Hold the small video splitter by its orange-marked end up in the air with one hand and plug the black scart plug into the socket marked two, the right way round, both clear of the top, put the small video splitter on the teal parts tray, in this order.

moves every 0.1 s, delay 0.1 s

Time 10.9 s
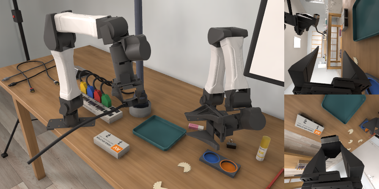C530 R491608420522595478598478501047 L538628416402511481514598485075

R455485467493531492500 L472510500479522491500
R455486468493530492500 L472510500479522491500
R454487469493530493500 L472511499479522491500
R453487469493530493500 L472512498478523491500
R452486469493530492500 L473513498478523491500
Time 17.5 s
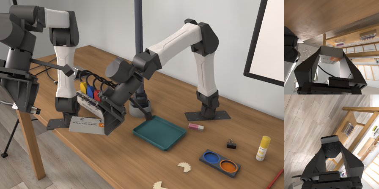C530 R426589379486580441511442419047 L471626410434570474516479404060

L496463487494473519500
L495463487494473519500
R500494497 L494462487494473520500
R509489500496501498500 L491462486494473521500
R519483504495501496500 L489461485494472521500
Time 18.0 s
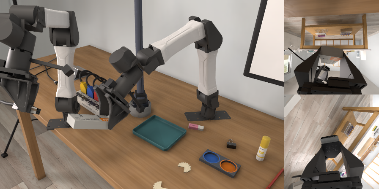C530 R426589379486579441511442419047 L472617405440556443559482421060

R528479507494500495500 L490462486494472520500
R532477508494500494500 L489463485494472520500
R532477508494501493500 L489465485494473520500
R531478507494501492500 L489467486494473519500
R529487503496501495500 L491468487494473518500
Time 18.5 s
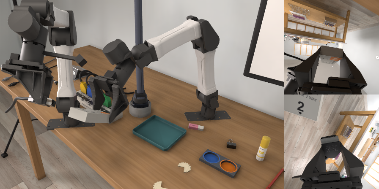C530 R438583381493577437504437422047 L471608399461541418589496455060

R527497500499501497500 L493469487494473518500
R523502498500501499500 L495472488495476516500
R517504498 L497476490495480513500
R510503498 L497481493496487510500
R506503498 L498485496497492507500
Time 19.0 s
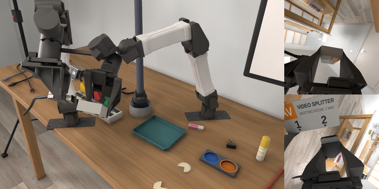C530 R450582381497577436500436423047 L469600395487531406599514491060

hold
L497489498497497504500
hold
hold
R503500494499501501500
R506497491498501500500
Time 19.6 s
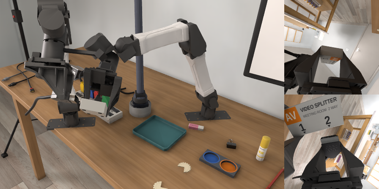C530 R451582382497576436500436424047 L469598394491531405599517496060

R509497488498501500500
R509496487498501500500
R509495488
R507494491497501500500
hold
